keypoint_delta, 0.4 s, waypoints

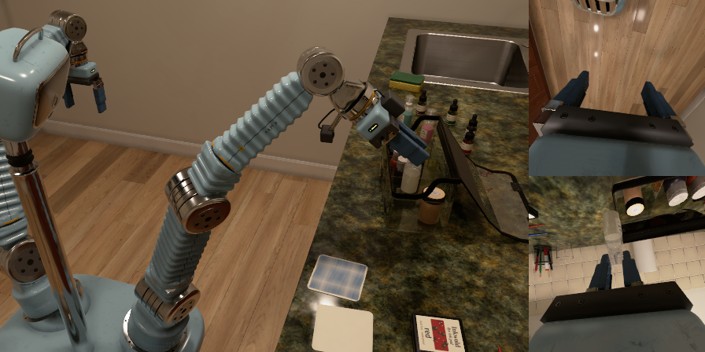R 262 439 716, 78 62 -11, 14 0 99, 23. L -504 608 1246, 0 100 0, -95 0 30, 94. Camera 1538, 0 56 83, 100 0 0

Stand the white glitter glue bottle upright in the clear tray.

R518529553500500504499500495 L500500500500500501500500501
